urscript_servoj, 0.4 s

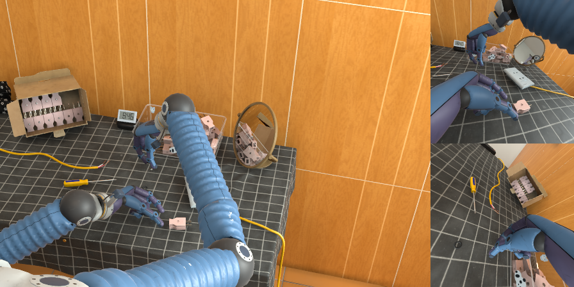R joints 64 26 -47 74 72 -74 -37, 889 -143 642, -2 -5 -100, 37 93 -5, 3, tips 17 29 144, 16 60 142, 6 35 81, -9 32 71. L joints 36 9 -49 105 7 -56 91, 688 -226 643, 13 -81 -57, -98 -19 4, 19, tips 16 -16 145, 15 -67 142, 6 -34 79, -9 -32 70. Torso joints 217. Camera -521 -616 1936, 76 15 -64, 22 -97 3
servoj([1.1169, 0.4595, -0.8287, 1.2979, 1.2600, -1.2907, -0.6476]) # right
rq_move(248) # right
set_thumb([0.017, 0.029, 0.144]) # right
set_index([0.016, 0.060, 0.142]) # right
set_middle([0.006, 0.035, 0.081]) # right
set_ring([-0.009, 0.032, 0.071]) # right
servoj([0.6289, 0.1635, -0.8629, 1.8407, 0.1278, -0.9709, 1.5837]) # left
rq_move(213) # left
set_thumb([0.016, -0.016, 0.145]) # left
set_index([0.015, -0.067, 0.142]) # left
set_middle([0.006, -0.034, 0.079]) # left
set_ring([-0.009, -0.032, 0.070]) # left
set_torso([0.217])

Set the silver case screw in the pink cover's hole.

servoj([1.1140, 0.4534, -0.8270, 1.2702, 1.2872, -1.2939, -0.7232]) # right
rq_move(250) # right
set_thumb([0.016, 0.023, 0.142]) # right
set_index([0.015, 0.059, 0.142]) # right
set_middle([0.006, 0.034, 0.081]) # right
set_ring([-0.009, 0.032, 0.070]) # right
servoj([0.6203, 0.1295, -0.8670, 1.8097, 0.0869, -0.9761, 1.5941]) # left
rq_move(211) # left
set_thumb([0.015, -0.016, 0.145]) # left
set_middle([0.007, -0.034, 0.080]) # left
